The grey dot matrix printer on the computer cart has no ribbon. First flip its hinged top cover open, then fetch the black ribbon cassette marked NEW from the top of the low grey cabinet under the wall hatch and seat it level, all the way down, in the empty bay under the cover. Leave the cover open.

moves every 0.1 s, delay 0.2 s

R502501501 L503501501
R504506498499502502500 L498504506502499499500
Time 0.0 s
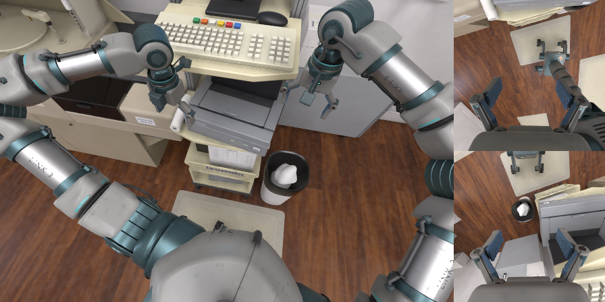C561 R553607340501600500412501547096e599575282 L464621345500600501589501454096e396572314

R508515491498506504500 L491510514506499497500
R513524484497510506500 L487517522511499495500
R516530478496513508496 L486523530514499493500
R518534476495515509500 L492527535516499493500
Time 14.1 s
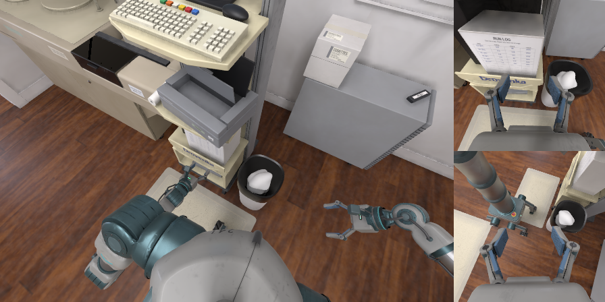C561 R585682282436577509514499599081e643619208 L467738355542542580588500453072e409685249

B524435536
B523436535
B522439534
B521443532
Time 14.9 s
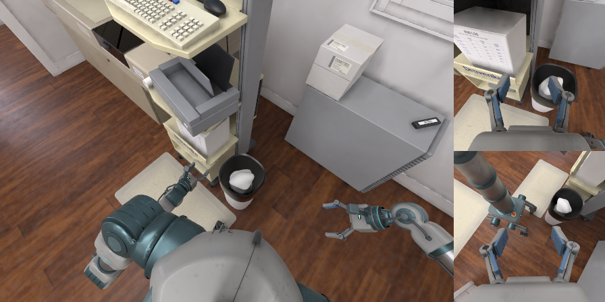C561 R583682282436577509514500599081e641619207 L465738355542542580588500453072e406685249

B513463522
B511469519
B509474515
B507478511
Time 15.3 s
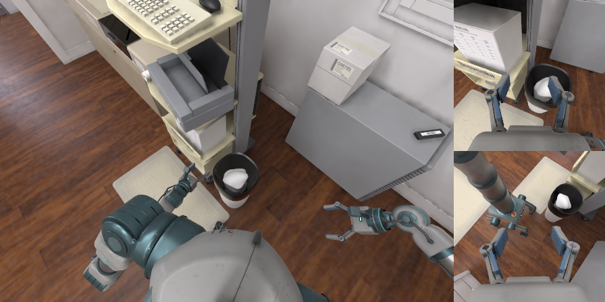C562 R584682278436577509514500599081e639619201 L466738351542542580588500453072e406684244

B505483508
B503490505
R499498499500500500500
B502497501
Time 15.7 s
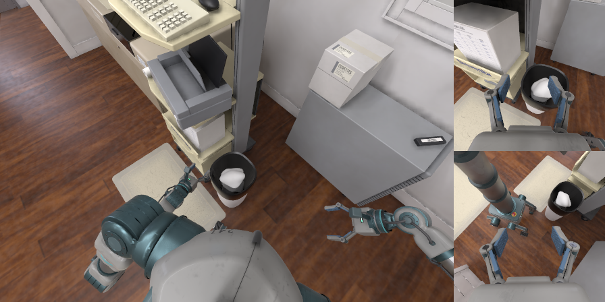C562 R585682278436576509514500599081e639619199 L467738351542542580588500453072e406685244

B505493502
R499499500 B509487504
B513481507
B517475509
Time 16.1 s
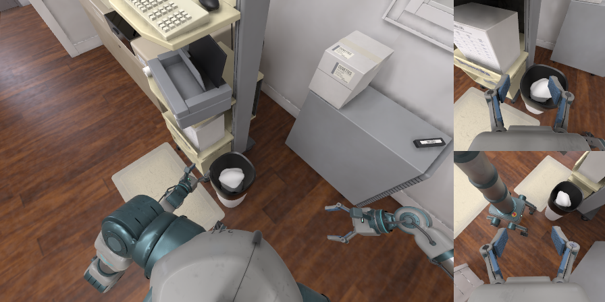C562 R587682277437577509514500599081e643619199 L469738350543542580588499453072e410685243

B521470511
B524466512
B527463514
B530460516
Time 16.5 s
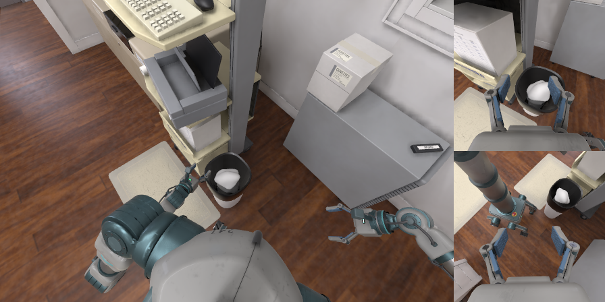C562 R588682277436577509514500599081e644619198 L470738350543542580588500453072e412685243

B533455517
B535451518
B538449520
B539446521
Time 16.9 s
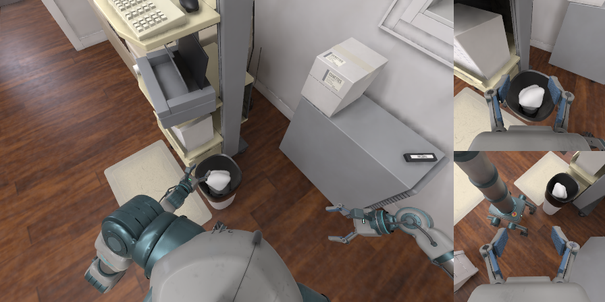C562 R587682277436577509514500599081e645619199 L470738350542542580588500453072e412685243

B541444521
B541443521
B543442522
B543441522
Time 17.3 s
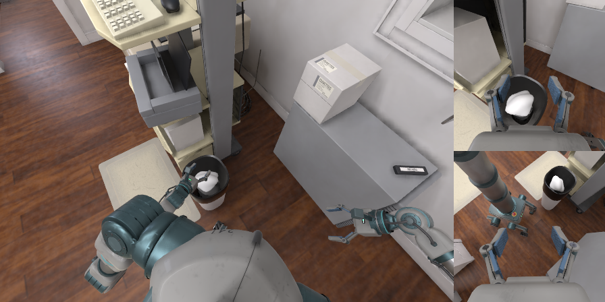C562 R587682277436577509514500599081e645619200 L469738350542542580588500453072e412685243

B542442522
B542442522
B541444521
B540445521
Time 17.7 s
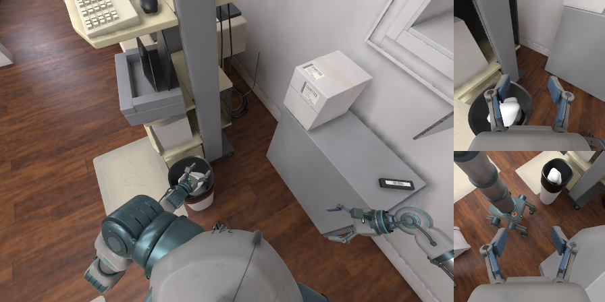C562 R586682277436576509514500599081e644619200 L468738350542542580588500453072e411685243

B538448520
B536451518
B534454517
B531457517
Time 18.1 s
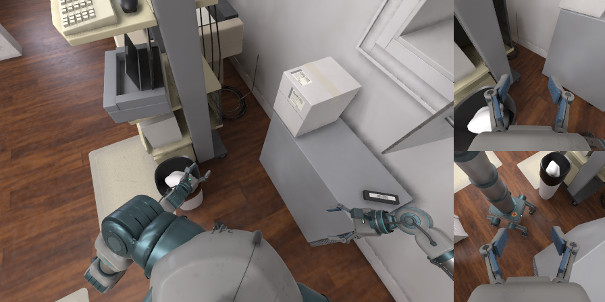C562 R586682277436576509514500599081e642619200 L468738350542542580588500453072e409685243

B528461515
B525465513
B522469511
L499499500 B518474510
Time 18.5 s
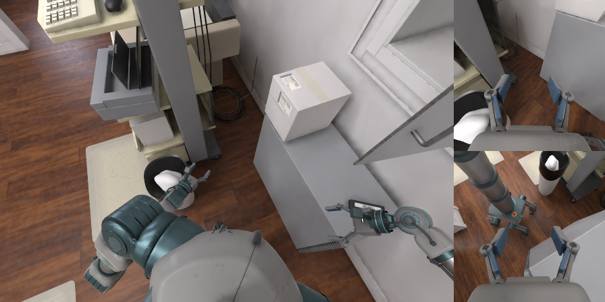C562 R585682277436576509514500599081e641619200 L467738350542542580588500453072e408685244

B515479508
B511485506
B507490504
hold
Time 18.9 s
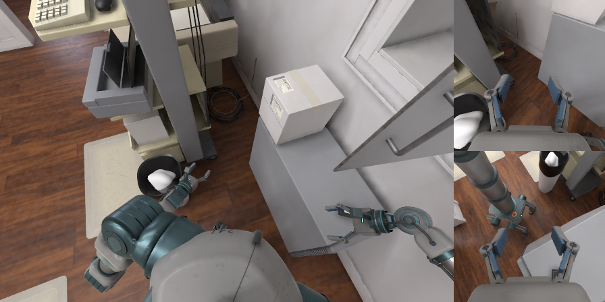C562 R585682277436576509514500599081e639619200 L467738350542542580588500453072e406685244

hold
hold
hold
hold
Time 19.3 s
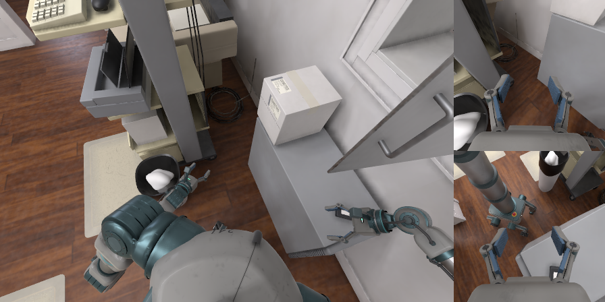C562 R585682278436576509514500599081e639619199 L467738351542542580588500453072e406685244

hold
hold
hold
hold
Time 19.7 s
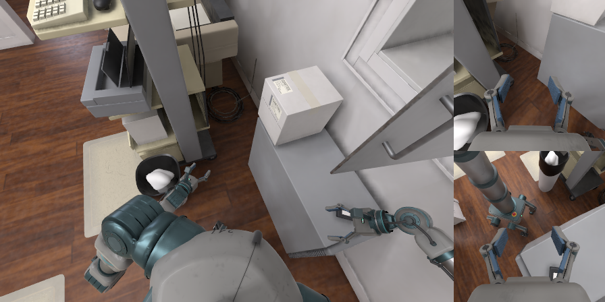C562 R586682277436576509514500599081e640619198 L469738350542542580588500453072e407685243

hold
R509507503500501499500
R521516506500501498500
R530524508500502498500
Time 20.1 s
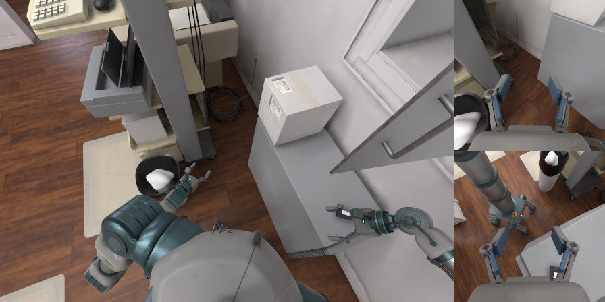C562 R588684278437577509514500599081e640619199 L469738350542542580588500453072e407685243

R536529510499503497500
R539530511499503496500
R540530512500502496500
R540531512500503496500
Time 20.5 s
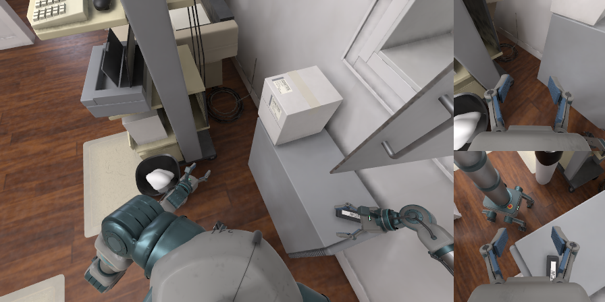C562 R603696282439579510517501598081e640622203 L468738350542542580588500453072e407685243

R539531512500503496500
R539531512500503496500
R540531512499503496500e497512525
R540531511499503495500e496513528
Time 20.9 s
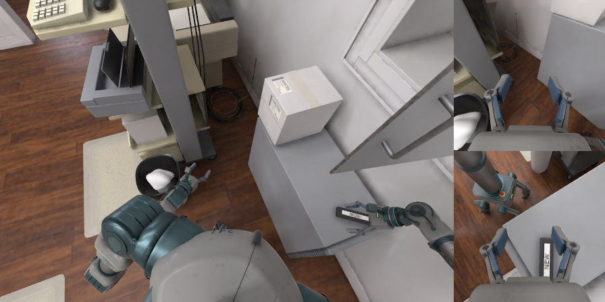C562 R621711287443581512521500598081e640628212 L468738350542542580588500453072e407685243

R538530511500503495500e495516530
R531524509500503496500e494516525
R521516507500502497500
R510507504
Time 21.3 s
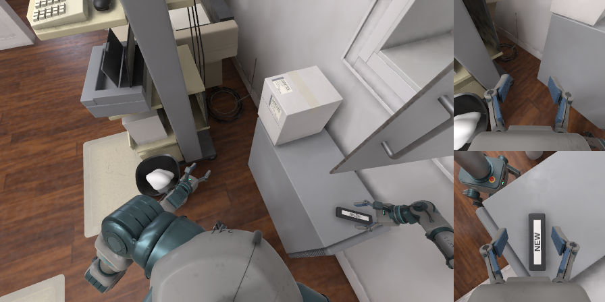C562 R638724291447584513525501597081e637635224 L468738350542542580588500453072e407685243

hold
R500498500
hold
R499500500
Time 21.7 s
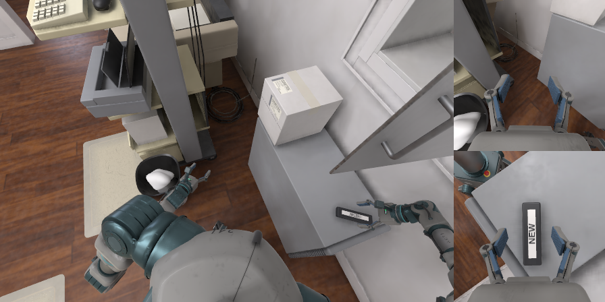C562 R641726292448585513526500597081e636637227 L468738350542542580588500453072e407685243

R501508502500501499500
R502517503
R501519503500501499500
R501516501
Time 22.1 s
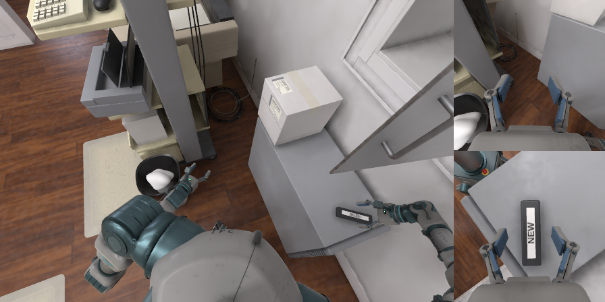C562 R642731293449585514526500596081e635639229 L468738350542542580588500453072e407685243

R500510500
R499504500
hold
hold
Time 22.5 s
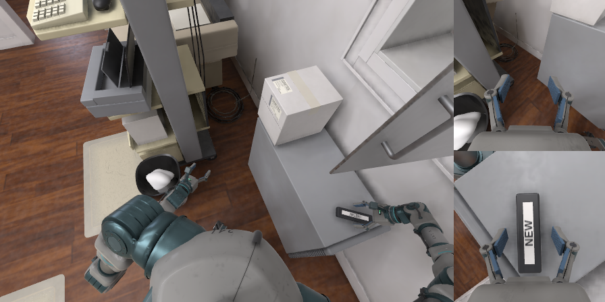C562 R642736294449585514527500596081e633643232 L468738350542542580588500453072e407685243

R499498500500500500460
R499498500500500500460
R498498500500500500460
R499498499500500500460
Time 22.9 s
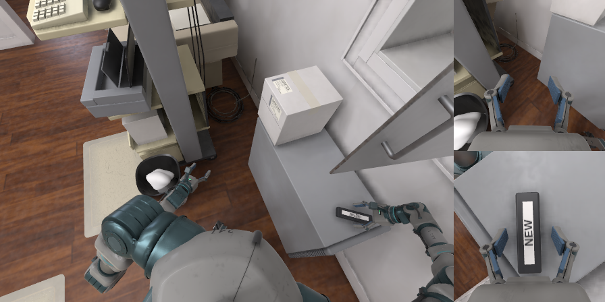C562 R642736294449585514527500596071e633644232 L468738350542542580588500453072e407685243

R499498499500500500477
hold
hold
hold
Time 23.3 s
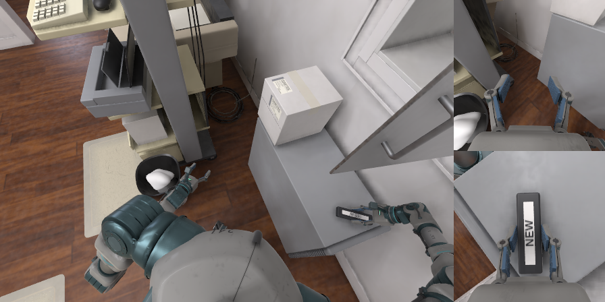C562 R642736294449585514527500596044e633644232 L468738350542542580588500453072e407685243

hold
hold
R498497499
R497495497
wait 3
R499488500
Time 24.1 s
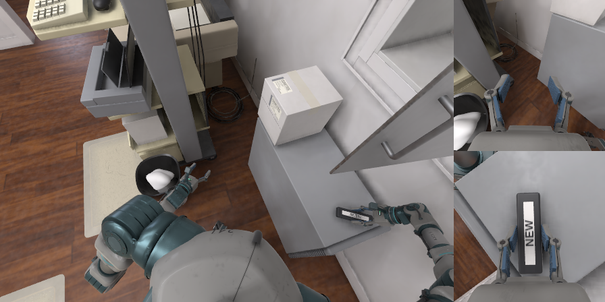C562 R642735293449585514527500596044e634643231 L468738350542542580588500453072e407685243

R498477500
R496468499501501499500
R492464499501503500500
R478465499501507500500
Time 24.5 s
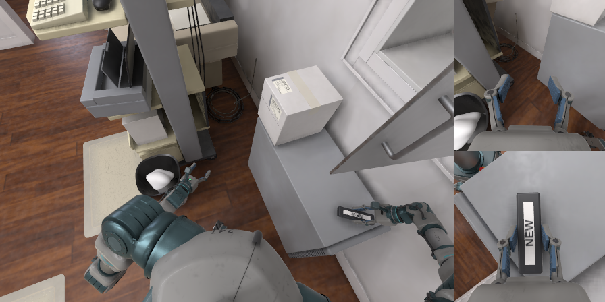C562 R641730293450585514527500596044e636637226 L468738350542542580588500453072e407685243

R464469499502511499500
R457470499503514499500
R455469499504515499500
R455470499504514499500e501483473
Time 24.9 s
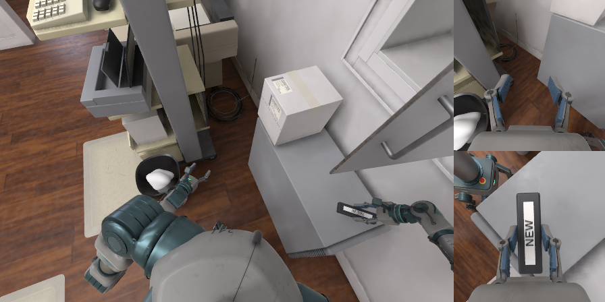C562 R630716293455586523540496592044e640627212 L468738350542542580588500453072e407685243

R456470499503514500500e500485480
R456470499503514500500e500487482
R457472499503513499500
R464476499503511499500
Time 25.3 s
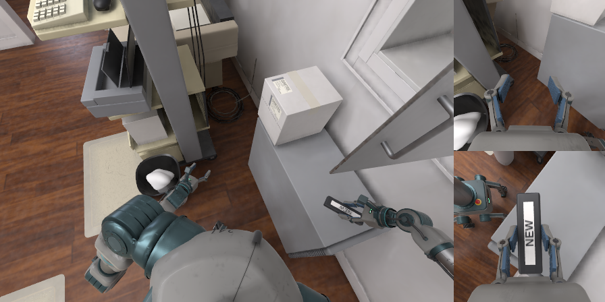C562 R611703293463585537559491580044e640621202 L468738350542542580588500453072e407685243

R474482500502508500500
R486491499501505501500
hold
hold
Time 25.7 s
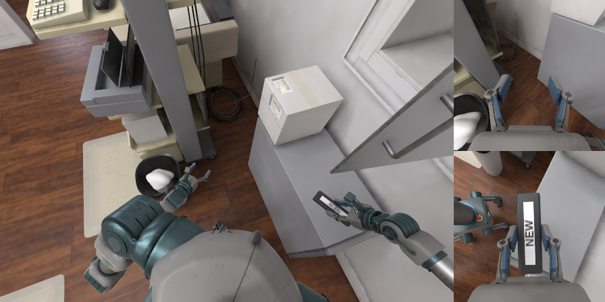C562 R598694293470584545570487571044e640619199 L469737350542542580588500453072e407684243

hold
hold
hold
hold
R499499499
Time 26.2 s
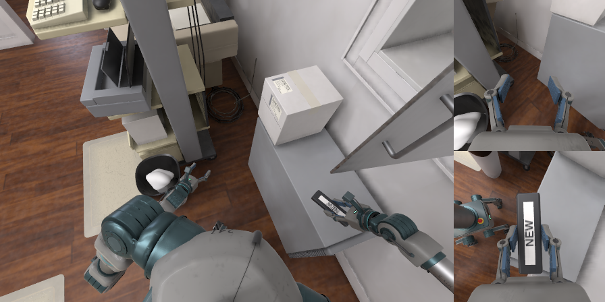C562 R598694293470584545570487570044e640619199 L468737350542542580588500453072e407684243

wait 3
B499501500
B496506499
B492512497
B487519496
B482526495
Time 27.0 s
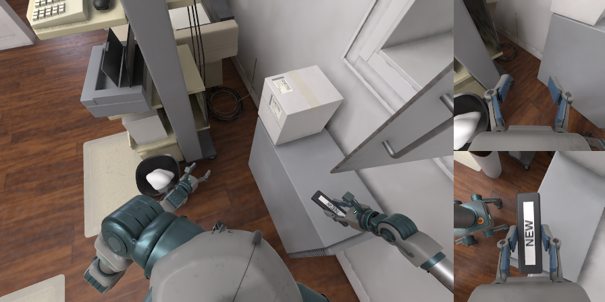C562 R597694293470584545570488570044e637619199 L467737350542542580588500453072e404684244

R495497501 B478532494
B475537492
B472542491
B468546491
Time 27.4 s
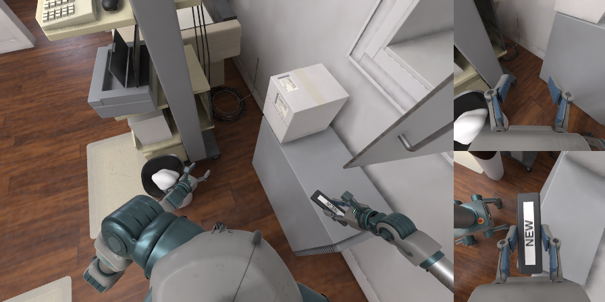C562 R596694294470584545570487570044e635619200 L466737351542542580588500453072e402684245

B466549490
B464553489
B462555489
B461557488
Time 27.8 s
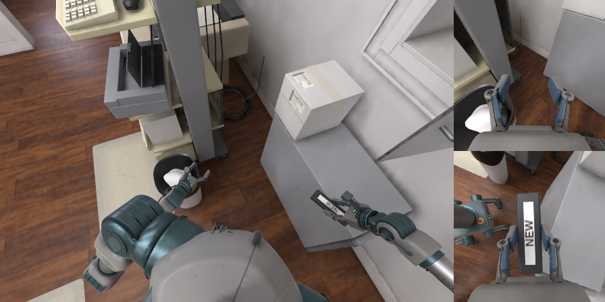C562 R597694293470584545570487570044e635619199 L467737351542542580588500453072e402684244

R498498499 B461558488
B460559488
B461558488
B462556489
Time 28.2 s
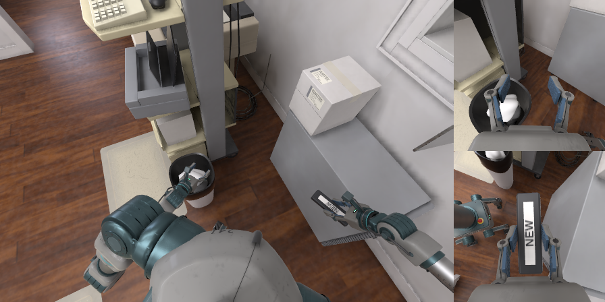C562 R597694293470584545570487570044e635619199 L468737350542542580588500453072e402684244

B463554489
B466551490
B468547490
B470543491
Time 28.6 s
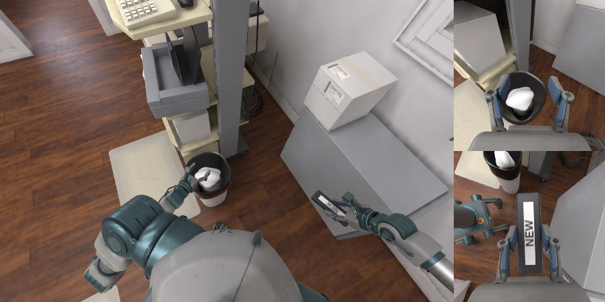C562 R598694293471584545570487570044e637619198 L469738350542542580588500453072e405684243

B473539492
B477534493
B481528494
B485522496
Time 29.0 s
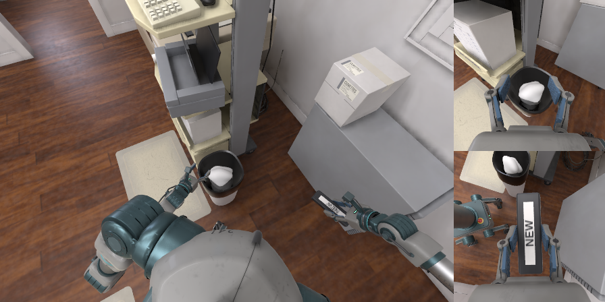C562 R599694293471584545570487570044e639619198 L469738350542542580588500453072e406684243

B490515497
B494508498
B498504499
B500504499
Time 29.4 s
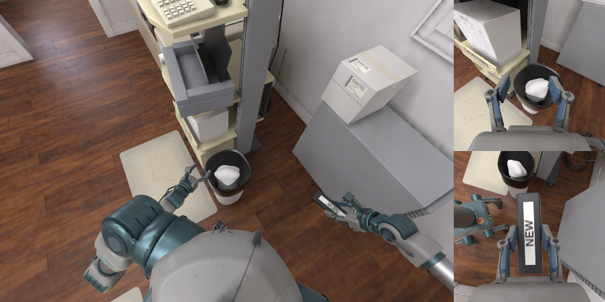C562 R600694292471584545570487570044e642619198 L470738350543542580588499453072e409685243

B500509497
B499516495
B498523493
B498528491
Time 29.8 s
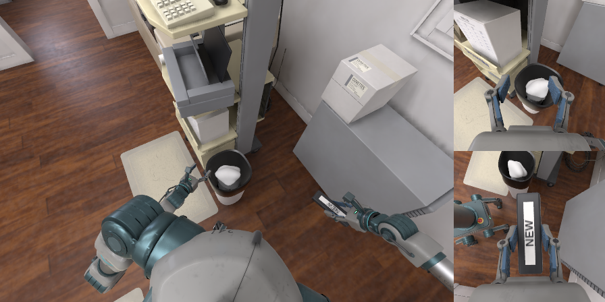C562 R597695293470584545570488570044e637619200 L467737350542542580588500453072e404685245

B498533489
B498538488
B498542486
B497547484
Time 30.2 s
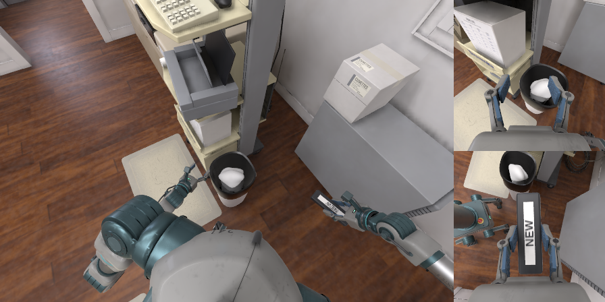C562 R596694294470584545570487570044e636619201 L467737351542542580588500453072e403684246

B497551483
B497556482
B497559481
B496563480
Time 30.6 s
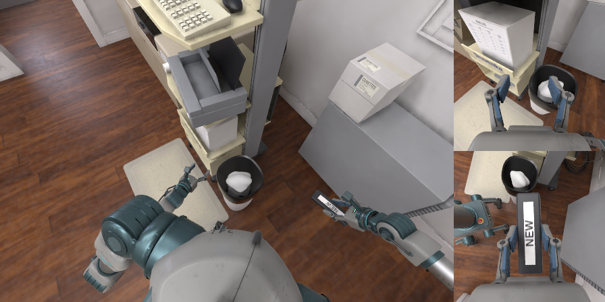C562 R597694294470584545570487570044e635619201 L467737351542542580588500453072e402684247

B496566478
B497569477
B497571477
B496571478
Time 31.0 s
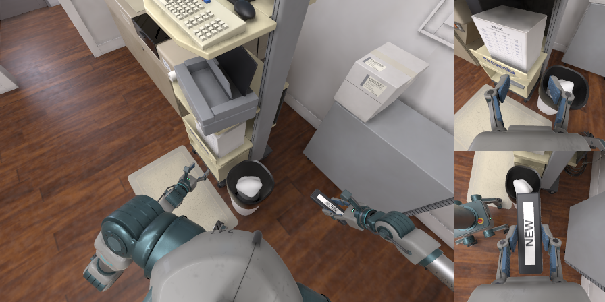C561 R594694298470584546571487570044e631620211 L464736356542541581589501453072e397685256

B496571477
B496572476
B496572477
B496572477
